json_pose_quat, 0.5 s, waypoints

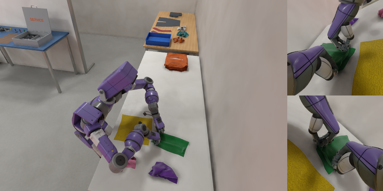R 444 49 815, 3 3 -100, 88 48 4, 0, tips 16 51 119, 22 55 125, 5 54 124, -12 50 121. L 439 144 817, 4 -4 -100, -82 56 -6, 0, tips 13 -45 121, 17 -57 125, 3 -55 124, -12 -52 122. Base. Camera 659 -687 1956, -30 69 -66, 91 41 2
{"right": {"position": [0.444, 0.049, 0.815], "rotation": [0.007, 0.510, 0.860, 0.019], "gripper": 0.000, "thumb": [0.016, 0.051, 0.119], "index": [0.022, 0.055, 0.125], "middle": [0.005, 0.054, 0.124], "ring": [-0.012, 0.050, 0.121]}, "left": {"position": [0.439, 0.144, 0.817], "rotation": [0.010, -0.466, 0.884, -0.026], "gripper": 0.000, "thumb": [0.013, -0.045, 0.121], "index": [0.017, -0.057, 0.125], "middle": [0.003, -0.055, 0.124], "ring": [-0.012, -0.052, 0.122]}, "base": [0.000, 0.000, 0.000]}

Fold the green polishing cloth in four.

{"right": {"position": [0.448, 0.049, 0.840], "rotation": [-0.009, 0.513, 0.858, -0.008], "thumb": [0.019, 0.070, 0.109], "index": [0.019, 0.037, 0.116], "middle": [0.005, 0.046, 0.120], "ring": [-0.012, 0.051, 0.121]}, "left": {"position": [0.442, 0.145, 0.842], "rotation": [-0.014, -0.466, 0.884, 0.004], "thumb": [0.019, -0.069, 0.108], "index": [0.020, -0.038, 0.117], "middle": [0.005, -0.047, 0.120], "ring": [-0.012, -0.053, 0.122]}}
